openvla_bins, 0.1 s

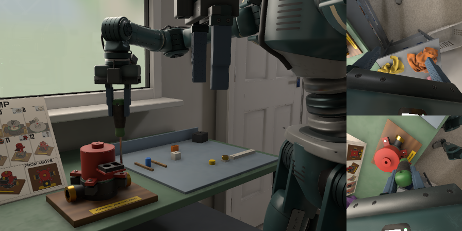R -142 -10 896, 0 98 17, 99 2 -10, 31. L 47 -53 465, 0 99 17, 13 17 -98, 110. Base. Camera 393, 0 -99 -17

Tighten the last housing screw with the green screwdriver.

128 128 127 128 138 130 51 128 128 128 128 128 128 255 128 128 128
